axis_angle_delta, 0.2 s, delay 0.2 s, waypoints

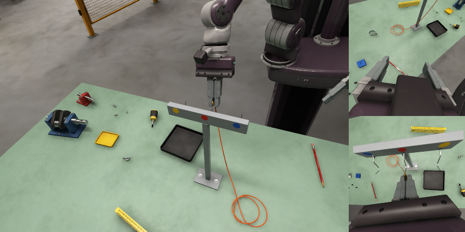R 412 -404 313, 44 1 -90, -12 -99 -7, 5. L 333 -43 227, 38 -64 -67, -86 -51 0, 94. Camera 874 -365 752, -65 -23 -72, -20 97 -13

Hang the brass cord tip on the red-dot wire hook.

right position: 0.6 0.1 -0.5; rotation: 0.03 -0.99 0.11 0.5; gripper: 0.0
left position: 0.0 0.0 0.0; rotation: -0.77 -0.64 0.02 0.1
